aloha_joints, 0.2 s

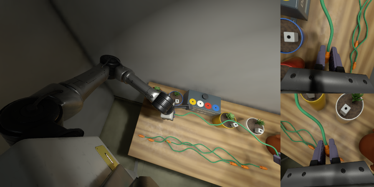R joints 36 38 1 68 64 -102 105, 575 -481 175, 20 50 -84, 93 -37 1, 13. L joints 53 28 -82 120 44 -73 -150, 400 -8 132, 24 -40 -89, -85 -52 0, 13. Torso joints 387. Head 45 69. Camera 200 39 730, 26 26 -93, 71 -71 0
[0.930, 0.495, -1.430, 2.099, 0.764, -1.267, -2.615, 0.14, 0.626, 0.665, 0.025, 1.179, 1.112, -1.772, 1.831, 0.14, 0.387, 0.786, 1.201]

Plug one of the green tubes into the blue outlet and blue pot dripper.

[0.901, 0.529, -1.386, 2.165, 0.661, -1.216, -2.538, 0.00, 0.505, 0.604, 0.129, 1.356, 1.164, -1.670, 2.054, 0.00, 0.387, 0.786, 1.201]
